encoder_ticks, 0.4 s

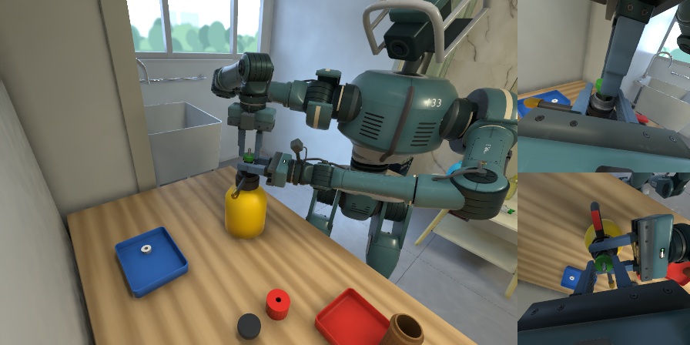R joints 127 89 -106 130 -76 106 -143, 298 -358 258, 1 -1 -100, -10 100 -1, 31. L joints 77 -16 -105 85 -45 -23 -55, 300 -369 227, 8 -100 0, -100 -8 0, 39. Torso joints 432. Base. Camera 851 -161 534, -83 -25 -50, -33 94 7
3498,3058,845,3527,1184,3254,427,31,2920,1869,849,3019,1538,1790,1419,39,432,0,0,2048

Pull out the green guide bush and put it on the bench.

3518,3037,878,3505,1225,3291,435,0,2916,1869,848,3016,1534,1791,1419,29,432,0,0,2048
